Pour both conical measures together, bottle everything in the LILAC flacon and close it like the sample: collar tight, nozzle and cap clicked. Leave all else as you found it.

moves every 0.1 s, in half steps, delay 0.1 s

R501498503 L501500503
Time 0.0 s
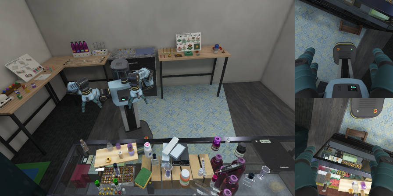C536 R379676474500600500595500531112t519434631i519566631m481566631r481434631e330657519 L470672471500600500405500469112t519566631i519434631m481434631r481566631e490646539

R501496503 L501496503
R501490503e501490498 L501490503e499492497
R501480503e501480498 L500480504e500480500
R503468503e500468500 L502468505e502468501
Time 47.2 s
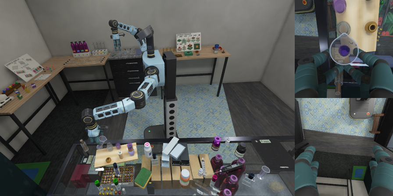C536 R420612630500600500509500400112t519434631i519566631m481566631r481434631e475594669 L406692405499600500500500400034t519525631i519475631m481494630r481506630e478636435

L504500501500500522500
L503504503500498528500
L503508503501500530500
L503512503500500532500t500494499i500511497m500508497r500492497
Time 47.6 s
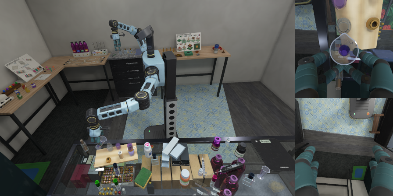C536 R420612630500600500509500400112t519434631i519566631m481566631r481434631e475594669 L406693406487599500500500400034t519525631i519475631m481494630r481506630e485636432

L503514503500500532500t500492498i500513496m500509496r500490495
L505516504500498532500t500491498i500515496m500511495r500488495
L505514504500498532500t500490497i500517494m500513493r500487493
L507512503501500530500t500488497i500519494m500515492r500485492
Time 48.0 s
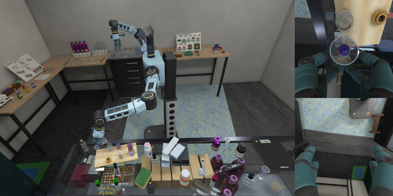C536 R420612630500600500509500400112t519434631i519566631m481566631r481434631e475594669 L405695406468595500501500400033t519525631i519476631m481494630r481505630e496636430

L510508502500500528500t500487496i500520493m500517491r500483491
L510504502500500528500
L510500502499500525500
L508496501500500522500t500489497i500518494m500515493r500485492
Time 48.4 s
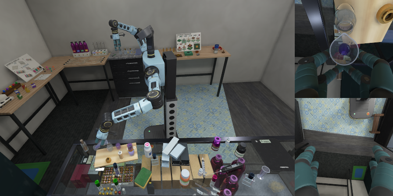C536 R420612630500600500509500400112t519434631i519566631m481566631r481434631e475594669 L406697406451587499501500400032t519525630i519476631m481494630r481505630e504635430

L508494501499500519500t500493499i500512497m500509496r500491496
L508494501500500517500t500495499i500509497m500506497r500494497
L507494503500500517500i500509498
L507494503500500515500
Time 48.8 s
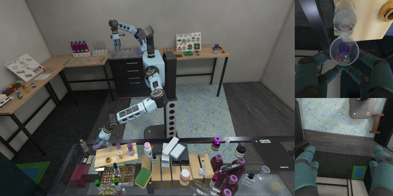C536 R420612630500600500509500400112t519434631i519566631m481566631r481434631e475594669 L407697406441581499501500400033t519525631i519476631m481494630r481506630e510633430

L506494502501500513500
L506494500499500513500
L506494500499500513500
L508494501499500513500
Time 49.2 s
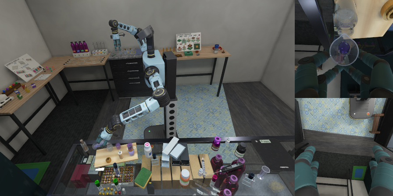C536 R420612630500600500509500400112t519434631i519566631m481566631r481434631e475594669 L407696406434575499501500400034t519525631i519475631m481494630r481506630e513632431

L506494502499500513500
L506494502499502513500
L506496502501502513500
L507494503501500513500
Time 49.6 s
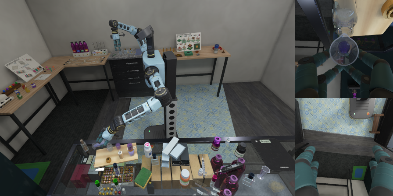C536 R420612630500600500509500400112t519434631i519566631m481566631r481434631e475594669 L408695406429570499501500400034t519525631i519475631m481494630r481506630e516632431

L507496503500500511500
L508494501499500513500
L508494501499500513500
L508494501501500513500
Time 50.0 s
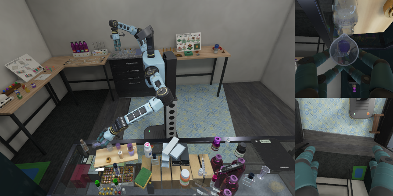C536 R420612630500600500509500400112t519434631i519566631m481566631r481434631e475594669 L409694406424564499501500400034t519525631i519475631m481494630r481506630e518632432

L508494501501500513500
L508496501500500515500
L508496501499500514500
L508496501498500516500
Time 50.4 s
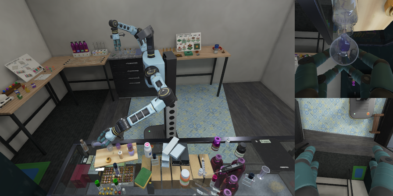C536 R420612630500600500509500400112t519434631i519566631m481566631r481434631e475594669 L410694406418558499501501400034t519525631i519475631m481494630r481506630e521633433

L510494502500500515500
L510494502500500515500
L508494501500500515500
L508496501500500517500
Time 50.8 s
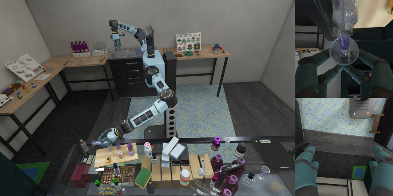C536 R420612630500600500509500400112t519434631i519566631m481566631r481434631e475594669 L411693406413550499501500400034t519525631i519475631m481494630r481506630e525637434

L508496501500500517500
L510496502500500517500
L509496504499500514500
L507496503499500513500
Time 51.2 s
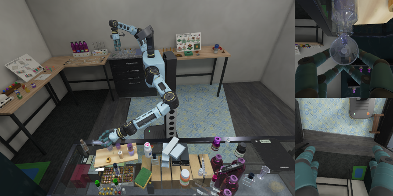C536 R420612630500600500509500400112t519434631i519566631m481566631r481434631e475594669 L412692406409541499501500400034t519525631i519475631m481494630r481506630e528644436

L507498503499500513500
L508498501499500513500
L507498503500500511500
hold
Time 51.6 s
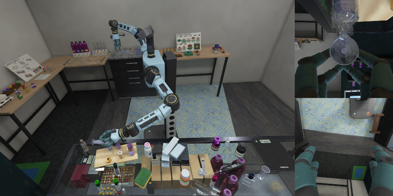C536 R420612630500600500509500400112t519434631i519566631m481566631r481434631e475594669 L413692406406533499501500400034t519525631i519475631m481494630r481506630e531650438

hold
hold
hold
hold
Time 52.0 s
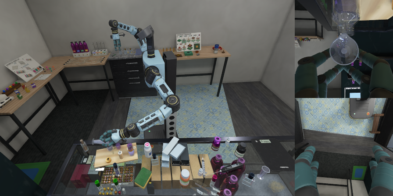C536 R420612630500600500509500400112t519434631i519566631m481566631r481434631e475594669 L413692406405531499501500400034t519525631i519475631m481494630r481506630e532652439

hold
hold
L502498501
hold
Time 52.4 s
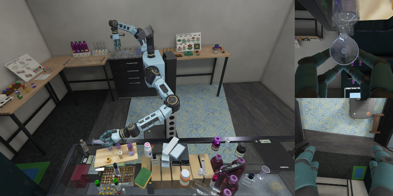C536 R420612630500600500509500400112t519434631i519566631m481566631r481434631e475594669 L414692406405531499501500400034t519525631i519475631m481494630r481506630e532652439

hold
hold
hold
L502482501502502501500
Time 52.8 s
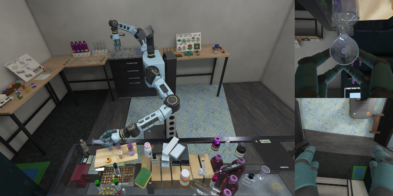C536 R420612630500600500509500400112t519434631i519566631m481566631r481434631e475594669 L413692406405531499501500400034t519525631i519475631m481494630r481506630e532652439

L505464498503504499500
L516442493503504493500
L529426488500502485500e516428493
L547420480501502470500i500511497m500508497r500492497e520406497
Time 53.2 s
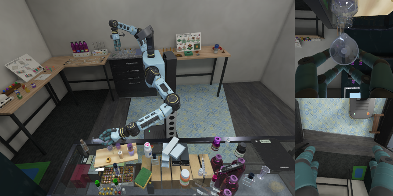C536 R420612630500600500509500400112t519434631i519566631m481566631r481434631e475594669 L414687405405532501500501400034t519525631i519475631m481494630r481506630e532648438

L561422470500502457500t500493498i500513496m500510495r500490495
L573432462499502442500t500491498i500515495m500512494r500488494
L580446456499502431500t500490498i500517495m500513494r500487493
L580460454497502426500t500489497i500519494m500515492r500485492
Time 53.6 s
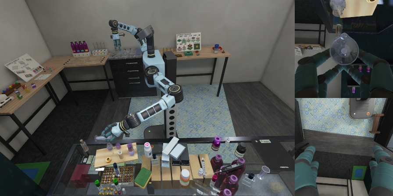C536 R420612630500600500509500400112t519434631i519566631m481566631r481434631e475594669 L424674400416554502499502400033t519525631i519476631m481494630r481505630e535631438

L583470453498504424500t500487496i500520493m500517491r500483491
L586480450498504424500
L593488449498504424500e443486480
L603496446496504428500t500488497
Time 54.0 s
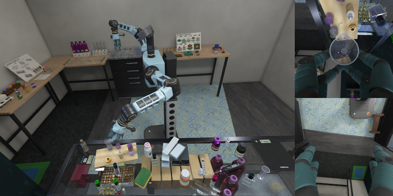C536 R420612630500600500509500400112t519434631i519566631m481566631r481434631e475594669 L439669392448585503497501400032t519524630i519476631m481494630r481505630e529620437

L614500444497504432500
L622506441497504443500
L627512440497504452500
L626520442497506458500
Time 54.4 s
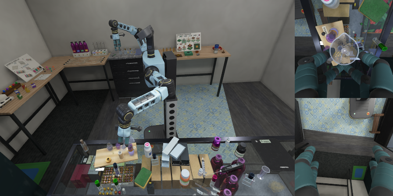C536 R420612630500600500509500400112t519434631i519566631m481566631r481434631e475594669 L459669382486599502494501400032t519525630i519476631m481494630r481505630e521618435

L628526443496506460500
L625536444495506459500
L623544445495504457500
L617556447495504457500
